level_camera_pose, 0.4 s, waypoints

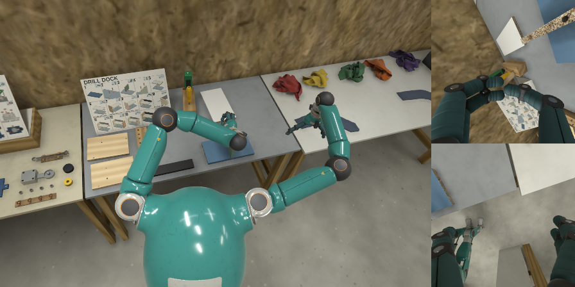R 506 1030 819, -2 100 0, 100 2 1, 126, tips 0 -88 138, 12 87 138, -12 87 139. L 102 986 847, -19 46 86, -38 78 -50, 0, tips 0 10 129, 12 -7 130, -12 -5 129. Base. Camera 1235, 5 81 58, 100 -7 0
R626757455498600500600502501126t500500500i500500500m500500500 L526746462481546586462578450000t500500500i500500500m500500500 B500500500

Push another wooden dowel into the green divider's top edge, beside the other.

Rt500499499 L533751460502518598433573488000t500499499i500503498
